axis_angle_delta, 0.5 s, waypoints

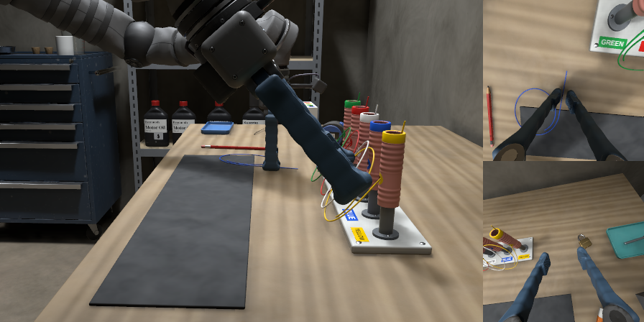R 599 -304 150, 64 -7 -76, -11 -99 0, 60. L 604 216 13, 0 0 -100, -17 -99 0, 11. Camera 483 -712 270, 6 96 -26, 100 -6 0

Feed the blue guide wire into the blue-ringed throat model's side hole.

right position: 0.0 0.0 0.0; gripper: 6.0
left position: -1.3 0.3 -0.2; rotation: 0.04 0.61 -0.79 0.1
